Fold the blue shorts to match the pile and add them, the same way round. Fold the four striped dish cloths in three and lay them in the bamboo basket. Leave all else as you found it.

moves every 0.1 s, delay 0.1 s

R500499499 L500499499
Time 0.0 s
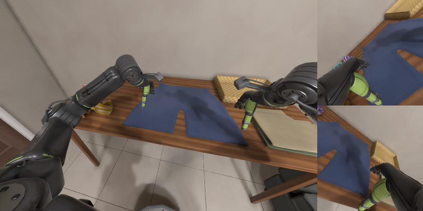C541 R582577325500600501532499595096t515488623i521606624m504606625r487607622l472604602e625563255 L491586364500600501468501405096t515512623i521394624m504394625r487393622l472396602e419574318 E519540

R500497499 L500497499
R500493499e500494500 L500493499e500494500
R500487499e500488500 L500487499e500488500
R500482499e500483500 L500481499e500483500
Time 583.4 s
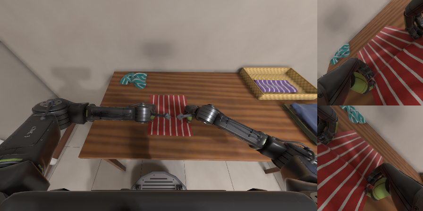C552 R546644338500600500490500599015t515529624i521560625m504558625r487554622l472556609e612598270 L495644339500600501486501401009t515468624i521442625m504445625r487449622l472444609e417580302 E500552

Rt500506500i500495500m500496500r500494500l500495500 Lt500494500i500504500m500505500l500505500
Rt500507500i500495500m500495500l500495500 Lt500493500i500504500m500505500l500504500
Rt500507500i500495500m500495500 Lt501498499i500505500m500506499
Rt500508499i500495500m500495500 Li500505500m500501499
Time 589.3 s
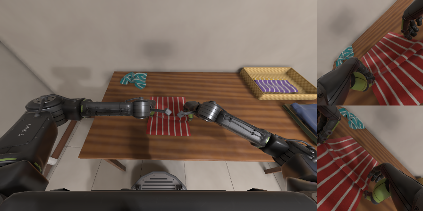C552 R545636339500600505487495599039t514519624i522575626m504572625r487573622l472574610e613597270 L495635339500600502486502401000t513461624i520455624m503451626r487453621l472451609e415576302 E500552

R498500500
R499499500501499500500
hold
hold
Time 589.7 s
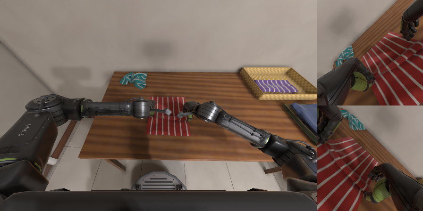C552 R544637339499600506486494599041t515519624i521575626m504574625r487575622l472577609e612597270 L495635339500600502486502401000t513461624i520455624m503451626r487453621l472451609e415576302 E500552

hold
hold
hold
R499499498
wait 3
R500501499
R499505499
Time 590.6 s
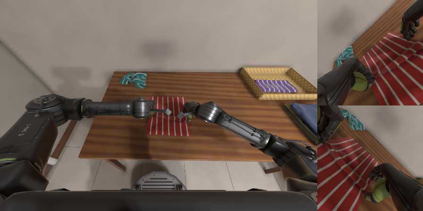C552 R544637339500600506485494599041t515519624i521575626m504574625r487575622l472577609e613597270 L495635339500600502486502401000t513461624i520455624m503451626r487453621l472451609e415576302 E500552

R499510499
R498512500499501500500
R498510500
R499507500
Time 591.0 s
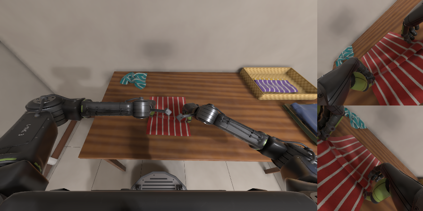C552 R544641339500600505486495599041t515519624i521575626m504574625r487575622l472577609e612598269 L495635339500600502486502401000t513461624i520455624m503451626r487453621l472451609e415576302 E500552

R499503499
hold
hold
hold
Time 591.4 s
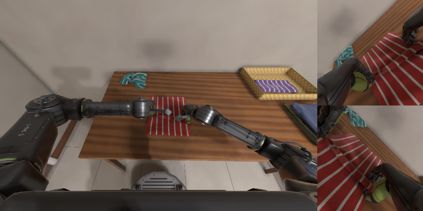C552 R543643339500600505486495599041t515519624i521575626m504574625r487575622l472577609e611599269 L495635339500600502486502401000t513461624i520455624m503451626r487453621l472451609e415576302 E500552

R500499499500499501500t500506500i500493500m500495500r500495500l500494500
R500500499
Rt500505500i500493499m500495500r500495500l500494500
Rt500504500i500493499m500495500r500495500l500495500
Rt500504500i500494500m500495500r500495500l500495500
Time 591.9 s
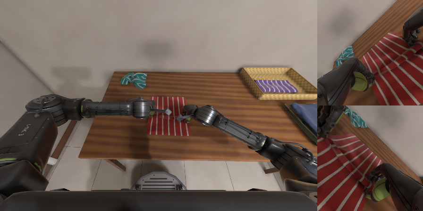C552 R543643339499600505486495599030t515524624i521568626m504569625r487570622l472571609e612599269 L495635339500600502486502401000t513461624i520455624m503451626r487453621l472451609e415576302 E500552

Rt500504500m500495500r500495500l500495500
Rt500505500i500495500m500495500r500495500l500495500
R500499499501500500500t500505500i500494500m500495500r500495500l500495500
Rt500505500i500494500m500495500r500495500l500495500
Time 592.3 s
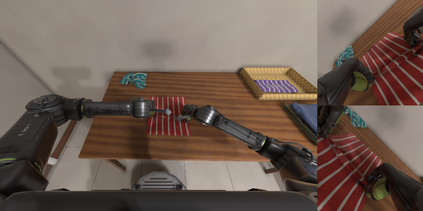C552 R543643339499600505486495599019t515528625i521561626m504563625r487564622l472564609e611599269 L495635339500600502486502401000t513461624i520455624m503451626r487453621l472451609e415576302 E500552

Rt500505500i500494500m500495500r500495500l500495500
Rt500505500i500494500m500495500r500495500l500495500
Rt500505500i500494500m500495500r500495500l500495500
Rt500506500i500493499m500495500r500494500l501495500
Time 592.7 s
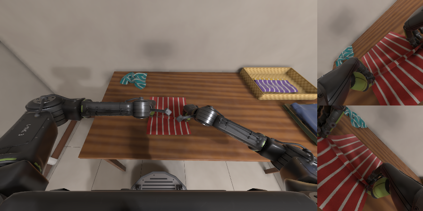C552 R543643339499600506486494599006t515534625i521554626m504557625r487557622l472558609e612599268 L495635339500600502486502401000t513461624i520455624m503451626r487453621l472451609e415576302 E500552

Rt500506500m500495500r500494500l501495500
Rt500507499m500494499r500494500l500495500
Rt500504499m500494500r500495500l500496500
Rt501511497i499494498m500498499
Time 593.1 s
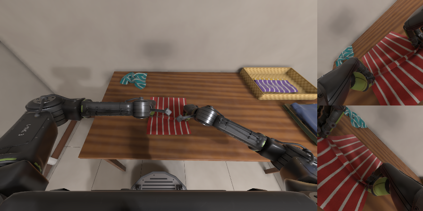C552 R543643339499600506486494599000t515537626i521551626m504551626r487550622l472551609e612599268 L495635339500600502486502401000t513461624i520455624m503451626r487453621l472451609e415576302 E500552

Rt501518494i499490496m500497497
Rt502524491i499488495m500496496
hold
hold
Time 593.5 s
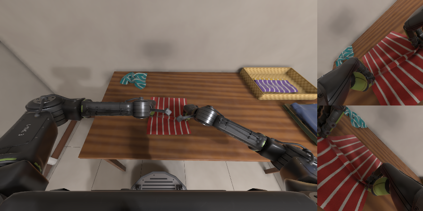C552 R543643339499600505486494599000t515538625i522551626m504551625r487547622l472549609e612599268 L495635339500600502486502401000t513461624i520455624m503451626r487453621l472451609e415576302 E500552

Rm501495498 Lm502507497
hold
R500496500t501521492
R500491500499501499500
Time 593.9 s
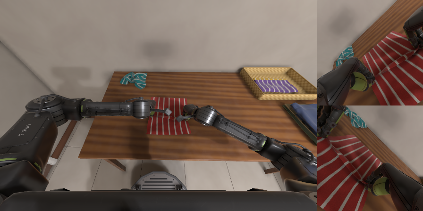C552 R543643339499600505486494599000t516539625i523551626m504551625r487547622l472549609e612599268 L495635339500600502486502401000t513461624i520454624m504451626r487453621l472451609e415576302 E500552

R501484499
R501479499499501500500 L499499499
R501481500499501500500
R501488500
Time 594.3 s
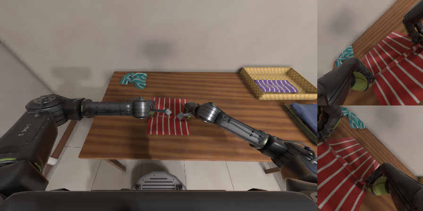C552 R544638339499600504487496599000t516539625i523551626m504550625r487547622l472549609e612597270 L495635339500600502486502401000t513461624i520454624m504451626r487453621l472451609e415576302 E500552

R500493499
R500497499
hold
hold
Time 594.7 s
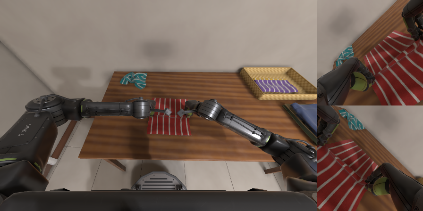C552 R544635339499600504487496599000t516539625i523551626m504550625r487547622l472549609e612597271 L494635339500600502486502401000t513461624i520454624m504450626r487453621l472451609e415576302 E500552

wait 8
R499495500 L500495500501501500500
R499490500e501495505 L500489501
R499482502501500499500e501492507 L499481502502501500500e498489504
R500476504502500499500 L498475503503501500500e497485503
